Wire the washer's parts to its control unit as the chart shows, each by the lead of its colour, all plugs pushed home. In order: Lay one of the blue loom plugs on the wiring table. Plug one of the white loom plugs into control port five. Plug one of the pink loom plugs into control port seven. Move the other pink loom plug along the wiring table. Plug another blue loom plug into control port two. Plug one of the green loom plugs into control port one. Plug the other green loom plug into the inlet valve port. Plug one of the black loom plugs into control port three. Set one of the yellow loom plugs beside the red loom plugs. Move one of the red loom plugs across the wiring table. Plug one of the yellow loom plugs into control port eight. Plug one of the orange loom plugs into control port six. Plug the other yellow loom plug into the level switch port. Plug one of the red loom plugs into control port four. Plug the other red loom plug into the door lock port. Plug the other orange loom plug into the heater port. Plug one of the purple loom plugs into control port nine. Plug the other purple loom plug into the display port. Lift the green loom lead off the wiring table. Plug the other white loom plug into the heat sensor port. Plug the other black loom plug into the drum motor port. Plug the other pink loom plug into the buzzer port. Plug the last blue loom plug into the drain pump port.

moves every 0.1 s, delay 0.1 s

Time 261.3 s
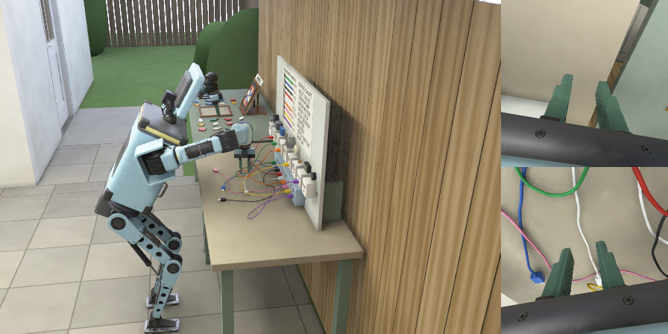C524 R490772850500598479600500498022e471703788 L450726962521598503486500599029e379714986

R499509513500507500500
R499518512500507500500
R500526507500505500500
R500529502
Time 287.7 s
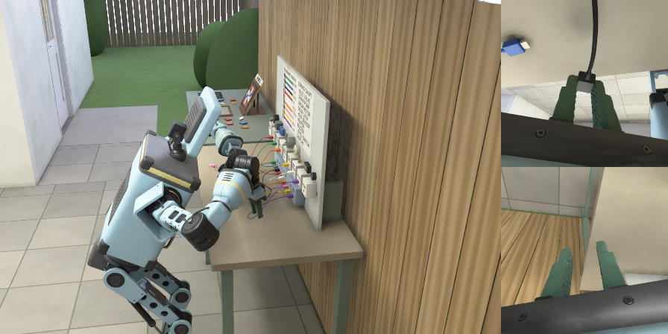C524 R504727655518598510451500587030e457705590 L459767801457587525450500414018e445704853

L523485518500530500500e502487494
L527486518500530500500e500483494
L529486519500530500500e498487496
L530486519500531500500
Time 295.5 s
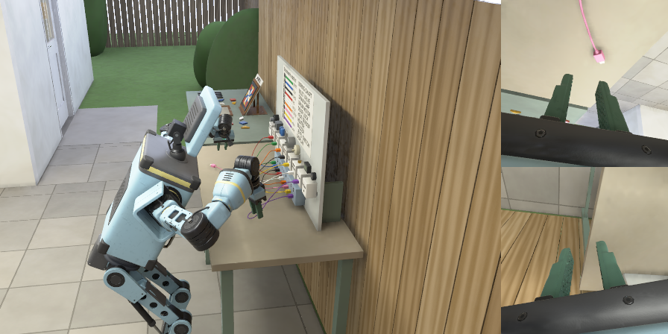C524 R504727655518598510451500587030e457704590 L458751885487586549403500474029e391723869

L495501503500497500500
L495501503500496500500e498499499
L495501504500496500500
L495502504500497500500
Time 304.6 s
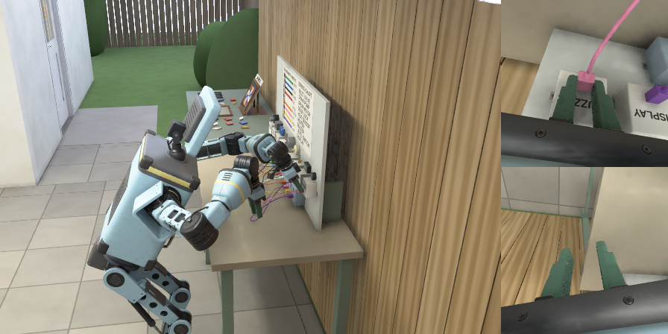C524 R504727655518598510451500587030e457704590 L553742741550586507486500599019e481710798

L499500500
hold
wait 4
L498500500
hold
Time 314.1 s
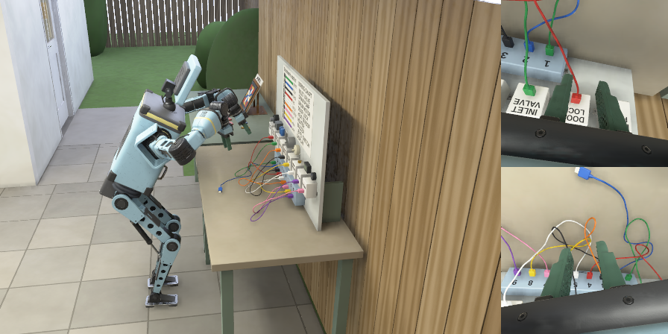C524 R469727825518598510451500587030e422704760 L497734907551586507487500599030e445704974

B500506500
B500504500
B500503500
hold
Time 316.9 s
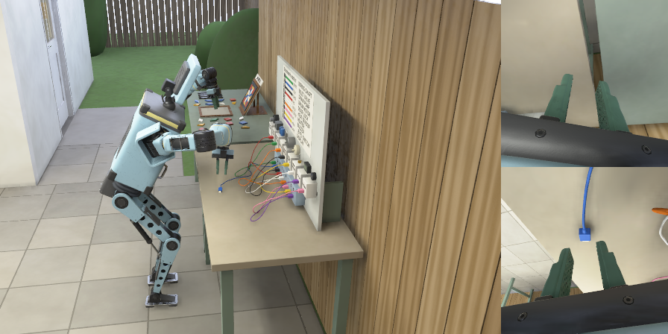C524 R459768834491590457599511503030e446702785 L446725993520598495526500597030e387715999

R499504501500506500500 L501499500500500500500
R499501500500502500500 L501500500
hold
hold
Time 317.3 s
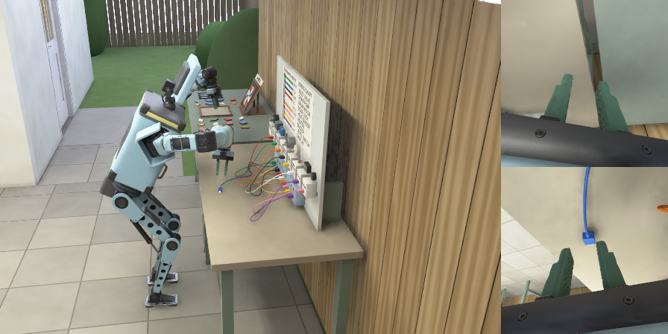C524 R459769834489590458599511498030e447702785 L446725994520598495526500597030e387715999

R500499495503501499500
R500498490506502498500
R500497485510504496500
R499498481511505495500
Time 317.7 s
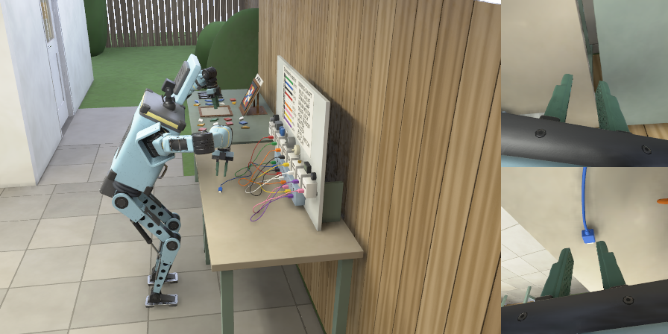C524 R459768831490593466600508495030e441704777 L446725994520598495526500597030e387715999

R499505481511504495500
R500514485509503496500
R500524491506502498500
R500530497e498509497
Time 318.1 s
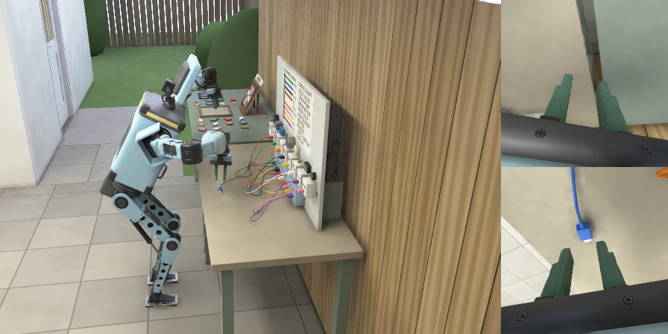C524 R458774824495598479600503491030e430711766 L446725993520598495526500597030e387715999

R500527500e504507502
R500519501e504506502
R500510500
hold
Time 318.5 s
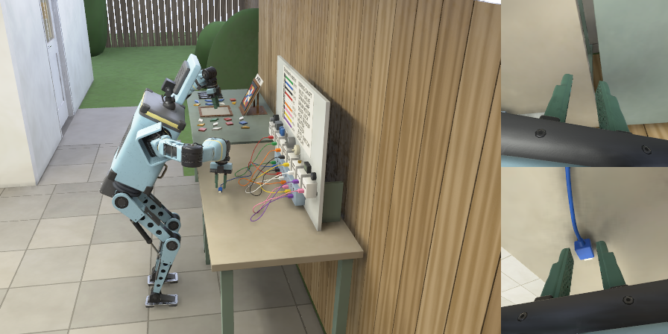C524 R458783824495598479600504491030e432713767 L446725993520598495526500597030e387715999

hold
hold
R500501499
R500503498
hold
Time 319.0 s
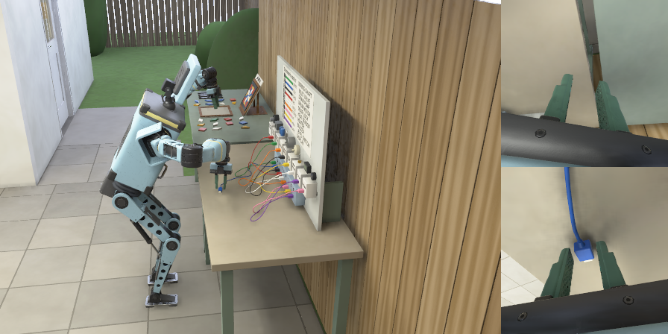C524 R458783824495598479600504491030e431713766 L446725994520598495526500597030e387715999

hold
hold
R500500500500500500470
hold
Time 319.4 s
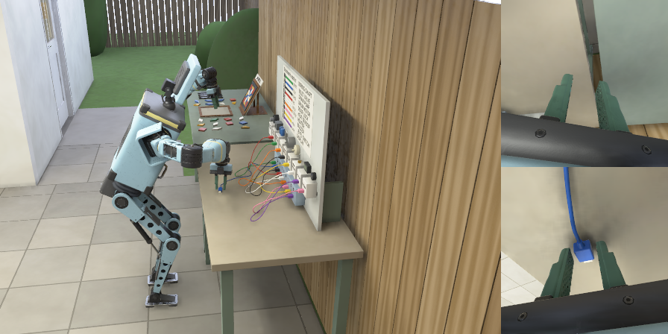C524 R458783824495598479600504491020e431713766 L446725994520598495526500597030e387715999

hold
hold
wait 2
R501489501499498500500
R503477504499495500500
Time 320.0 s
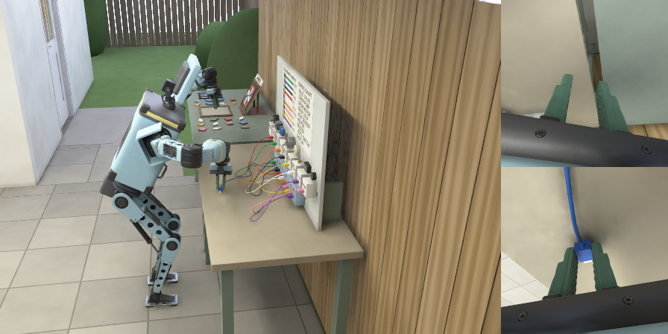C524 R459782824495598479600503492019e431713766 L446725993520598495526500597030e387715999

R509468511499489500500
R515463518497483499500
R521463526497479499500e521473527
R526466532497477498500e523473532
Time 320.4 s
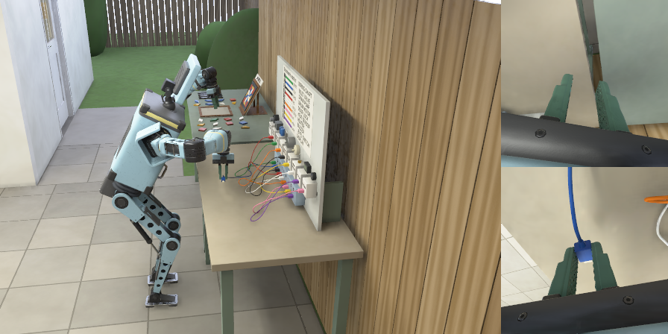C524 R465767831501597475599503515019e437704773 L446725993520598495526500597030e387715999

R528469535497477498500
R529471537497477498500
R530472538498477497500
R529472537498478497500
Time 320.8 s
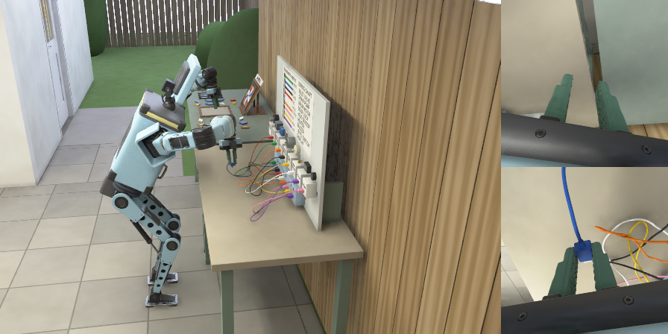C524 R477754847513596473588501548019e447696788 L446725994520598495526500597030e387715999

R529472538497477497500
R529472538497477497500e511484535
R527475534498480497500e508487530
R524477530498482498500e506490526
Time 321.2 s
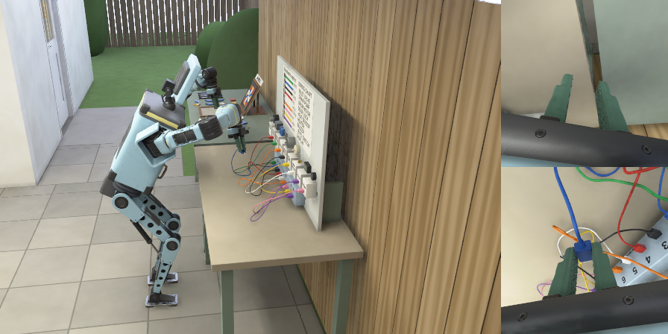C524 R490742862525594476568501573019e452690803 L446725994520598495526500597030e387715999

R518483523499486498500
R512488516499490498500
R506494507
hold
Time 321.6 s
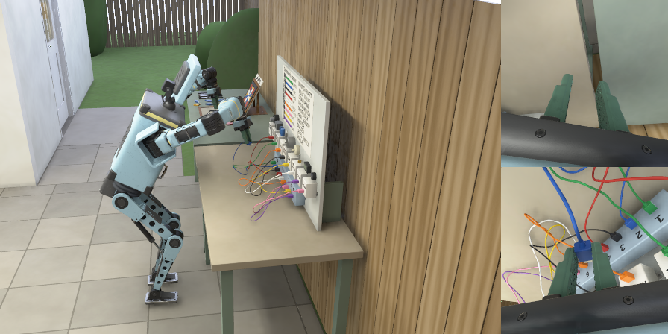C524 R496736870530593478555502583019e453688809 L446725994520598495526500597030e387715999

R500500500
hold
hold
B501503500
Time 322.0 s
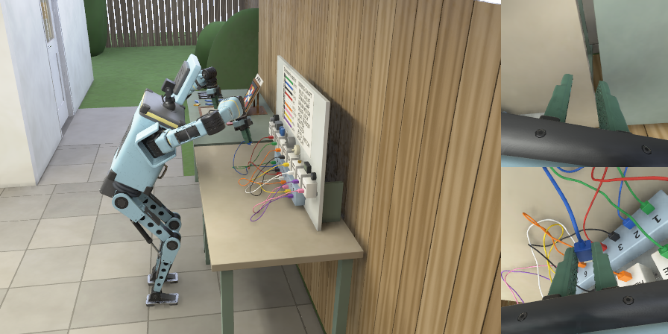C524 R496736870530593478556501583019e453688809 L446725993520598495526500597030e387715999

B504509500
B508517500
B512524500
B514529499
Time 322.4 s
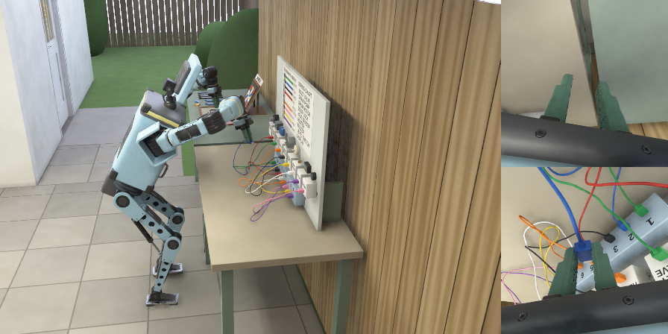C524 R498736876530593479556501583019e456688816 L448725999520598495526500597030e389715999

B514530499
B513527500
B510520500
B507513500
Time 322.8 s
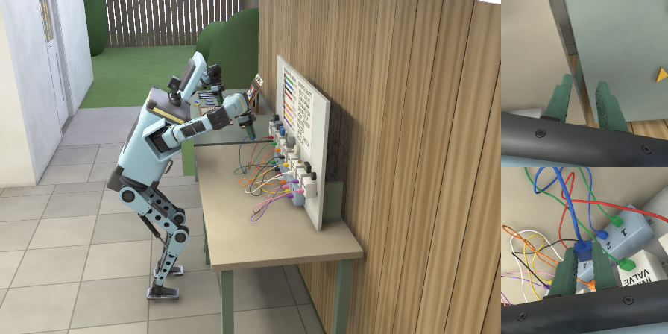C524 R502736889530593478556502583019e459688828 L453726999520598494526500597030e393715999

hold
hold
hold
R500500499
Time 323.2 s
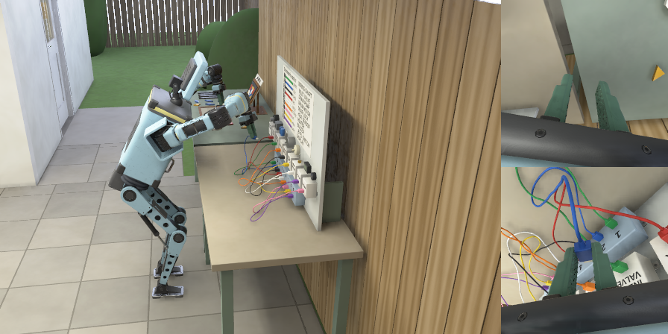C524 R502736889530593478556501583019e460688830 L453725999520598495526500597030e394715999

hold
hold
hold
hold
R503501510500495499500
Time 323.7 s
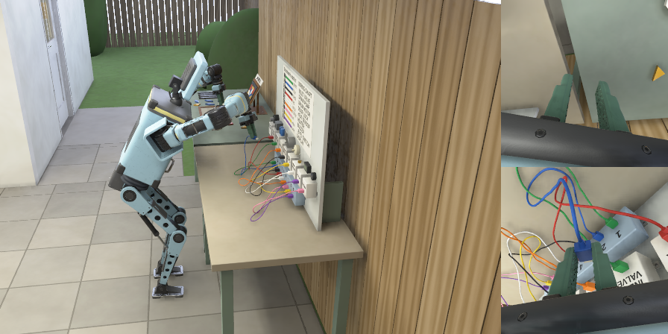C524 R503736890530593478556501583019e460688830 L453725999520598495526500597030e394715999

R506502522500490499500
R508504534500485498500
R510505543500481497500
R512504549500478496500
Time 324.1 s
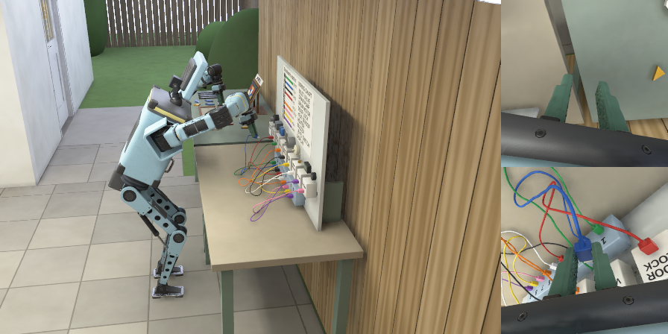C524 R505738901535592484541501591019e463689838 L453725999520598495526500597030e394715999

R513505552500476496500
R513505551500477496500
R514506549500478496500e504506531
R515507544500480497500
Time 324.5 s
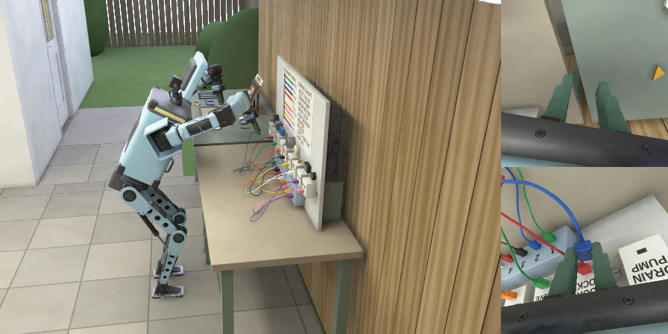C524 R511740922543590497508500600019e466692852 L453725999520598495526500597030e394715999

R516508536500484497500
R515509523500490498500
R513508512501495499500
R508504505501498499500
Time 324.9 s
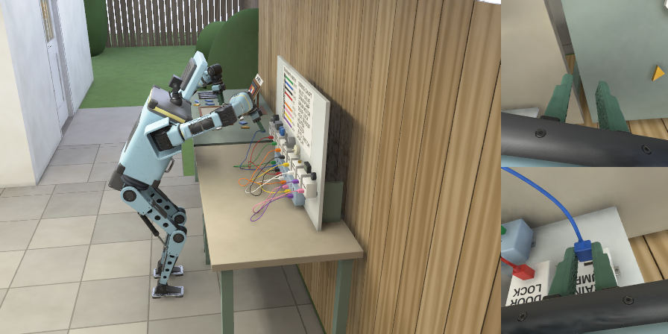C524 R518744936545589505488500599019e467697861 L453725999520598495526500597030e394715999

hold
R500500500
hold
R501501499
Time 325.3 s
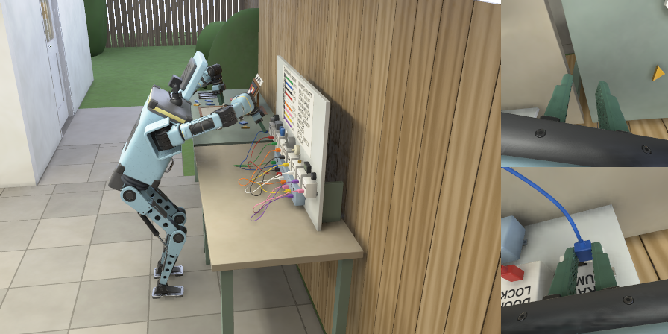C524 R519744936546589506487500599019e467697861 L453725999520598495526500597030e394715999

R503503495
R506504491
R507503494
R507501498
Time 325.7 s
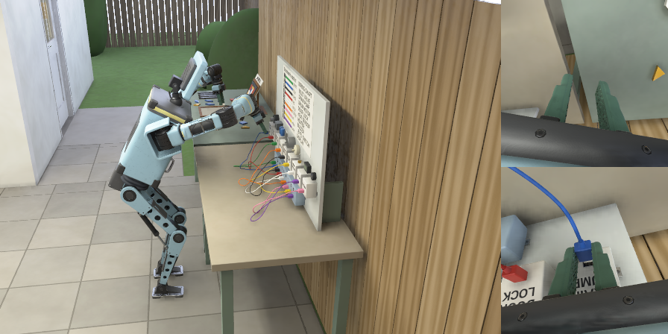C524 R521745934545589507486499599019e468698859 L453725999520598495526500597030e394715999

R510500500
R514500501
R519500501
R524501502
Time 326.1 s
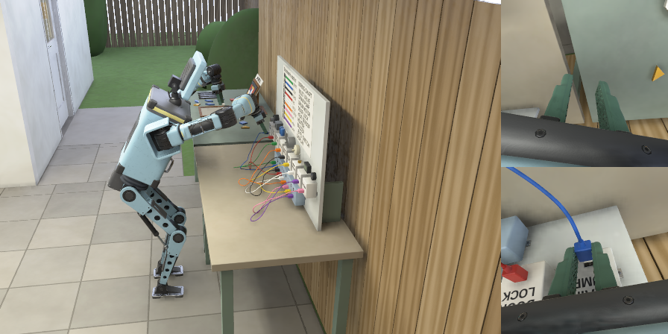C524 R521745934542590506486500599019e468699861 L452725999520598495526500597030e394715999

R529501502
R530502502
R520504501
R510505499
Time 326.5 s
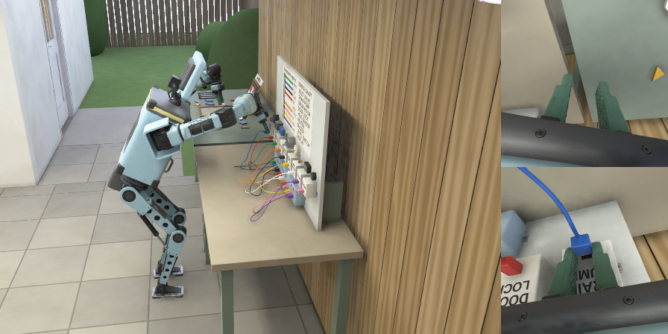C524 R524744935543590506486500599019e468699863 L452725999520598495526500597030e394715999

R508505499
hold
hold
R505505499
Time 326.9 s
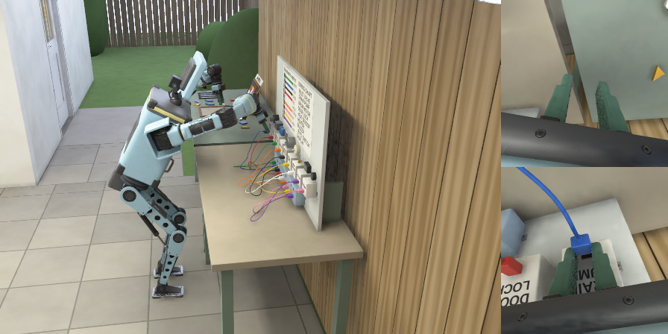C524 R524744935545589507486500599019e468699862 L453725999520598495526500597030e394715999

R501505499
R496504498
R491501499500500498500
R490500501501500493500
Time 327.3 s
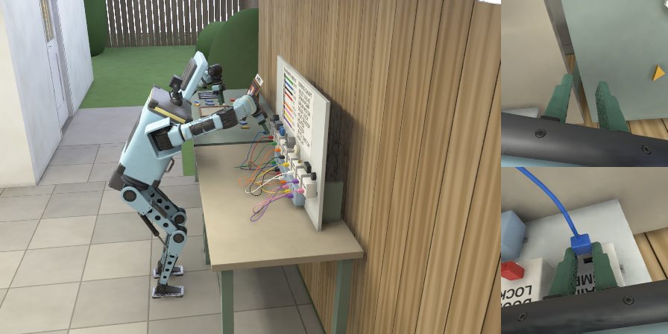C524 R523746934547588506487500599019e468698859 L453725999520598495526500597030e394715999

R492500503502501488500
R496501503501501491500
hold
hold
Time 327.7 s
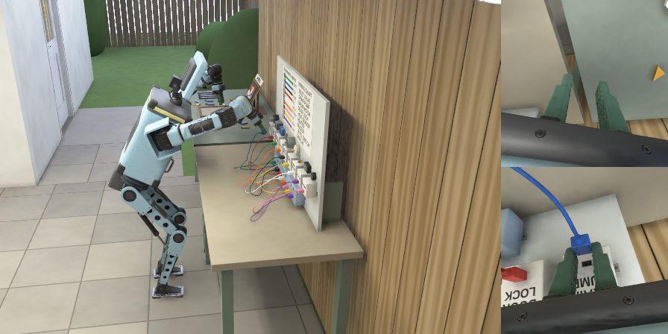C524 R520746935557582507488500599019e467697858 L453725999520598495526500597030e394715999

R500500500500500500500
R500499500501500499500
R502496499501498497500
R505493498501496496500
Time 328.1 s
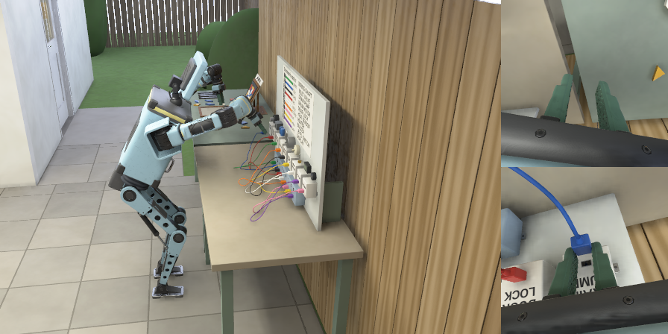C524 R521745935558581508487500599019e467697857 L453725999520598495526500597030e394715999

R508494499
R509498500
R509500502500500499500
R509500502
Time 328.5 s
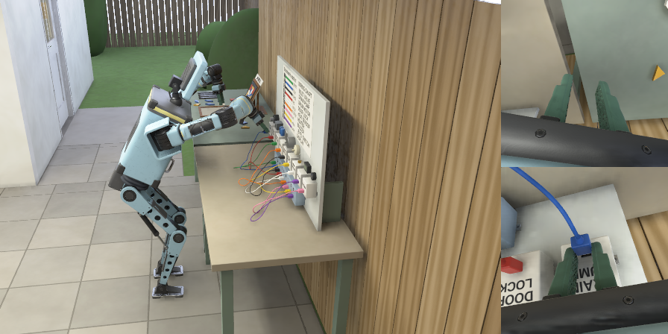C524 R524743935560579510484499599019e467697856 L453725999520598495526500597030e394715999

R511501501
R515501502
R518501502
R521501502
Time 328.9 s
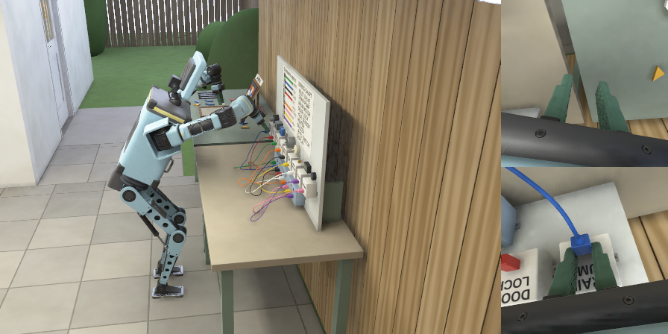C524 R525743935559581509485500599019e468698858 L452725999520598495526500597030e394715999

R516502502
R511502501
R510502501
hold
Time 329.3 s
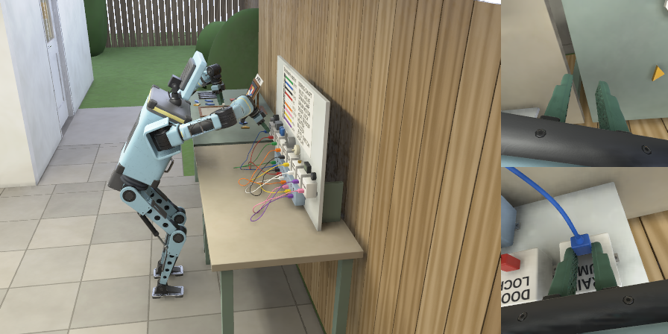C524 R525743935559580509485500599019e468697858 L453725999520598495526500597030e394715999

hold
R507502501
R503501500
R498501500
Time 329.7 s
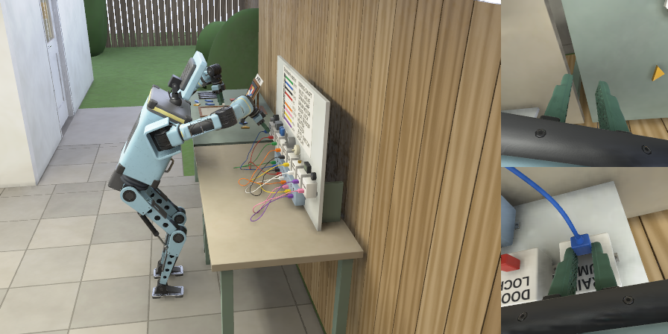C524 R525743935560579510485500599019e468697857 L453725999520598495526500597030e394715999

R494502499
R490502500500501501500
R489502500e498495501
R491500501500501501500
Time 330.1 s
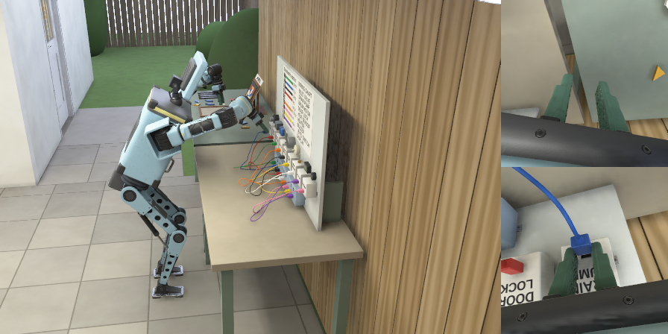C524 R522744935560579509485499599019e467696856 L453725999520598495526500597030e394715999

R492500500499501500500
R495500500
R498501500500501500500
hold
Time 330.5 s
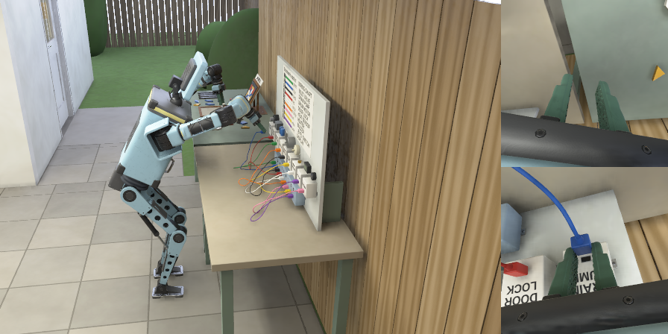C524 R519744935560579508487500599019e467695856 L453725999520598495526500597030e394715999

hold
R503498499
R505497499
R508498499
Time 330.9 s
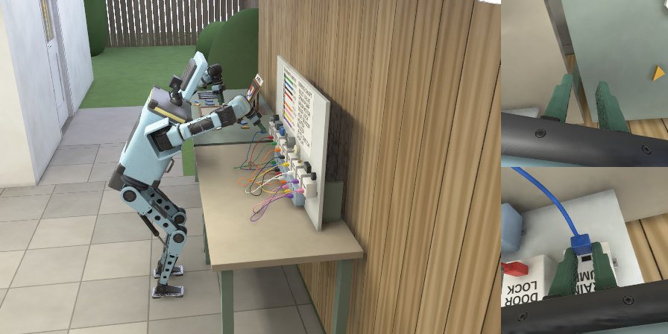C524 R520743934560579508487500599019e467695856 L453725999520598495526500597030e394715999

R510500501
R510500501
R509500501
R510500502
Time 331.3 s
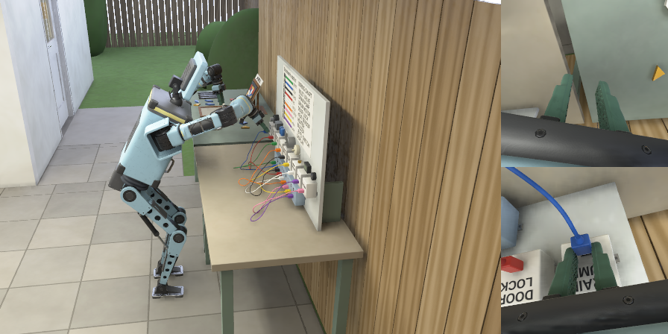C524 R524743935560580508487500599019e467696858 L453725999520598495526500597030e394715999

R512500502
R515500502
R518500502
R513500501
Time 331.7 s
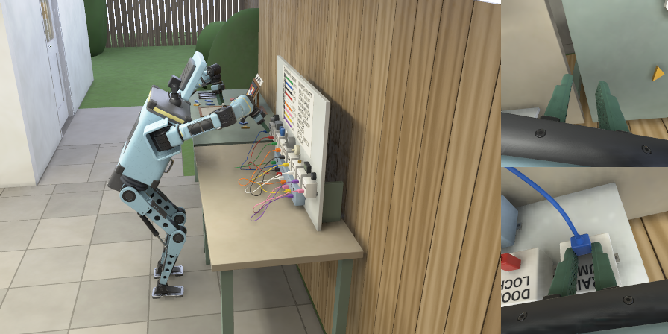C524 R525743935558581508486501599019e467697859 L452725999520598495526500597030e394715999

R508500501
R507500501
hold
hold
